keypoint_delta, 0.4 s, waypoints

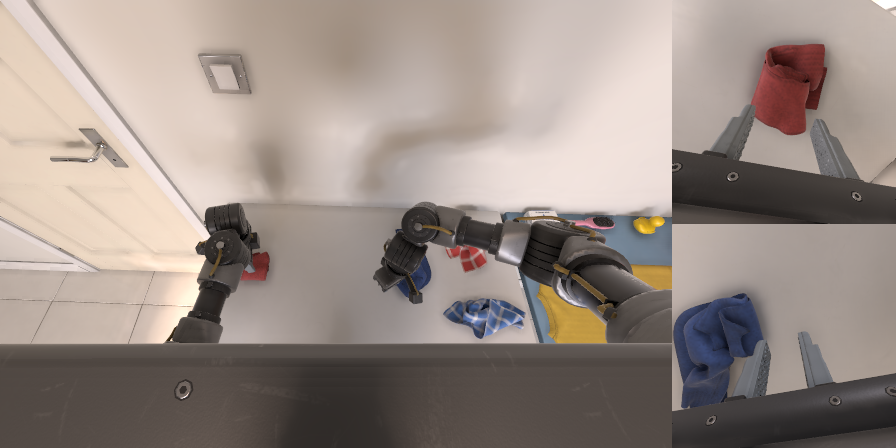R 153 794 267, 0 100 -1, -84 0 -55, 31. L -243 771 335, 0 100 0, -17 0 98, 60. Base. Head 0 60. Camera 1618, 0 87 50, 100 0 0

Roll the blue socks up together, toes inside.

R530508520490500494516502512 L500500500 B500500500
